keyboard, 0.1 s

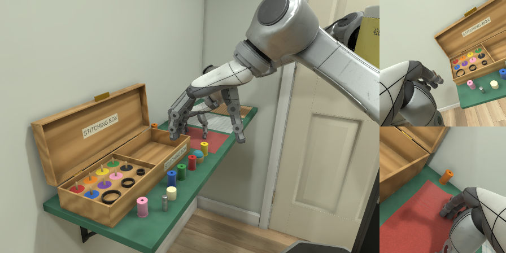R 30 481 1054, 0 100 0, -91 0 42, 74, tips 11 7 134, 25 94 136, 6 100 136, -11 94 131. L 42 220 492, 0 100 0, 99 0 -17, 104, tips 9 10 133, 25 -112 135, 6 -113 135, -11 -113 131. Base. Camera 498, 1 39 92, 100 -3 0

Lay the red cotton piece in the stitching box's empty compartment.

R> x5 thumb 0 -4 1 index 0 3 1 middle 0 -5 0
